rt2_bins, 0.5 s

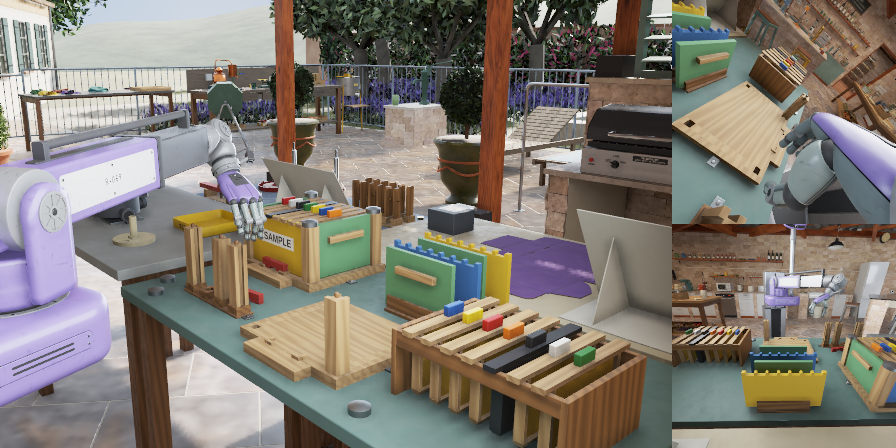R 666 74 1004, 0 -1 -100, -31 -95 1, 50, tips 16 15 122, 21 80 123, 4 80 123, -12 81 120, -28 82 106. Base. Camera -456 -867 1398, 82 52 -25, 54 -84 0

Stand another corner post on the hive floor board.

0 161 207 122 128 128 128 118 128 128 128 128 128 128 128 128 128 128 128 128 128 128 128 128 128 128
